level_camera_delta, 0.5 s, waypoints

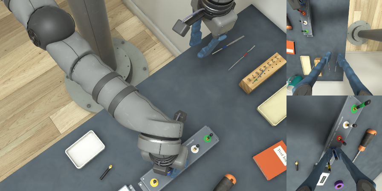R 67 769 88, 14 98 -15, 94 -18 -28, 14. L 143 605 375, 0 100 0, -48 0 88, 22. Camera 821, 0 93 37, 100 0 0

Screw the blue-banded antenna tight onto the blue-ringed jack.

R500504500480361521500 L500500500
